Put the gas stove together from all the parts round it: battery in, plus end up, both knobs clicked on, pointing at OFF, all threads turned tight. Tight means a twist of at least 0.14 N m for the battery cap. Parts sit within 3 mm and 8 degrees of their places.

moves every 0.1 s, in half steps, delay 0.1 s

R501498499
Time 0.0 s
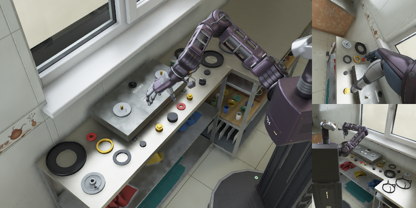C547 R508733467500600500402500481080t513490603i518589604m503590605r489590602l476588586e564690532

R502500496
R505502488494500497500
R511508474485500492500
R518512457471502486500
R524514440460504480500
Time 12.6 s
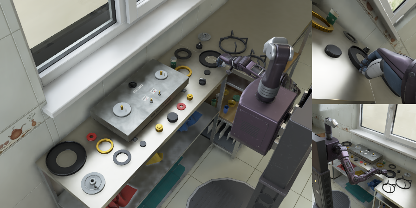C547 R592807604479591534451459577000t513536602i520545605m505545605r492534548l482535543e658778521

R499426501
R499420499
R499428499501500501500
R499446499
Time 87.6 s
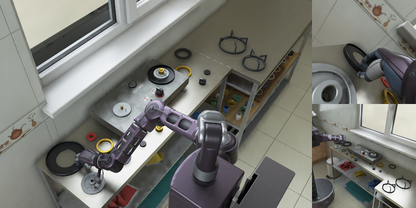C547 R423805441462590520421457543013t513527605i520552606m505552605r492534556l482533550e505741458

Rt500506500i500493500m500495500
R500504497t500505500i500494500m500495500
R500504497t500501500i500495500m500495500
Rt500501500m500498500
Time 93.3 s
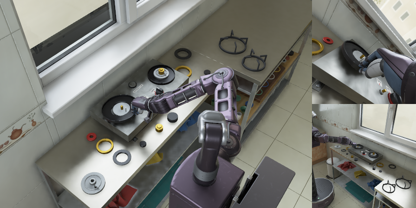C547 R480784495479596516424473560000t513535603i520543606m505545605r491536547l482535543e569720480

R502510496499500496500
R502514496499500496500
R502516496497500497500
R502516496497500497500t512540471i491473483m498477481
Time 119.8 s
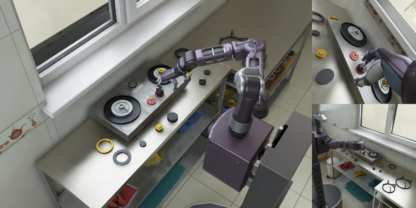C547 R515774521500600500401500512051t513508604i520571605m505572605r492534555l482533550e603715520

R464504379500488500500t500514499i499493500m500493499r500500499l500500499
R462520375500486500500t500498500i500500501m500499500r500500501l500500501e437496508
R469544391500486500500i500501500m500501500e430510506
R478578422499486499500m500502501e437534505
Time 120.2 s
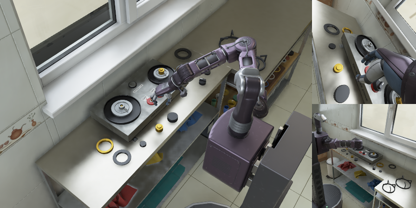C547 R509777501500600501400500504040t513515604i520567606m505567605r492534555l482533550e594714521

R487602453497488500500e452556503
R494596478499492501500
R499572490t500499500
R500536497500498500500
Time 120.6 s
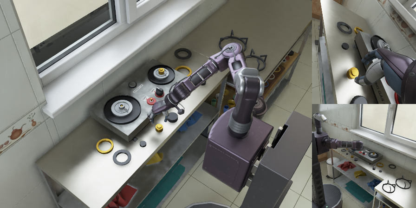C547 R506795492500600500400500497046t513510604i520569605m505569605r492534556l482533550e584722522

R501512499
hold
hold
hold
hold
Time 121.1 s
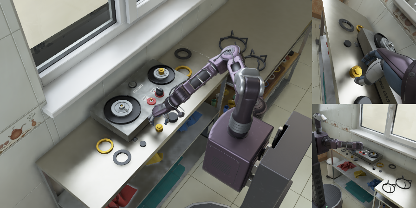C547 R506798492500600500400500497047t513510604i520569605m505569605r492534556l482533550e583725522

R499498499
hold
R499498499
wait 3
R500508497
R500518497501500501500
R500524497
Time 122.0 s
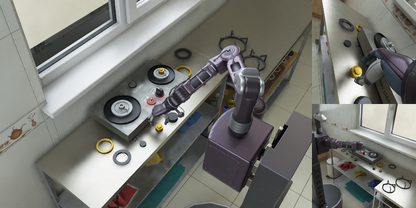C547 R506800492500600500400500497047t513510604i520569605m505569605r492534556l482533550e583727522

R500526497
R500522497
R500516497
hold
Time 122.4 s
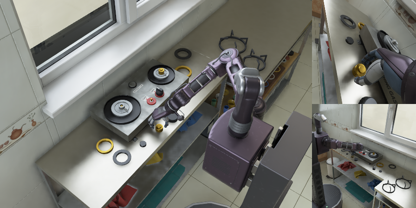C547 R506804492500600500400500497047t513510604i520569605m505569605r492534556l482533550e583730522

R499502499
hold
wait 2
Rt500505500i500495500m500495500
hold
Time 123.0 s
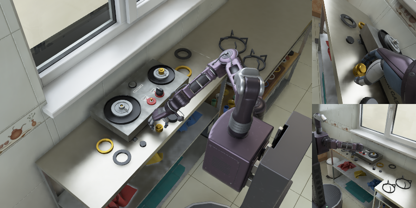C547 R506804492500600500400500497045t513510604i520568605m505568605r492534556l482533550e582730521

Rt500505500i500495500m500495500
Rt500504500i500495500m500495500
Rt500504500i500496500m500495500
Rt500504500i500496500m500495500
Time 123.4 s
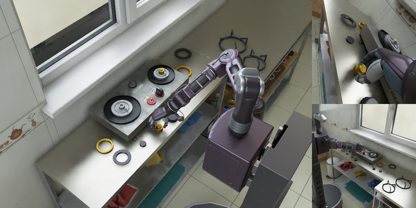C547 R506804492500600500400500497033t513515605i520562605m505561605r492534556l482533550e582730522

Rt500499500i500496500m500495500
Rt500504499i500499500m500498499
Rt501512498i499496499m500495498r500500498l500500498
Rt501521495i499494498m500493497
Rt501520495i499492498m500492497r500500497l501500498
Rt501520495i499490498m500490497l501500498
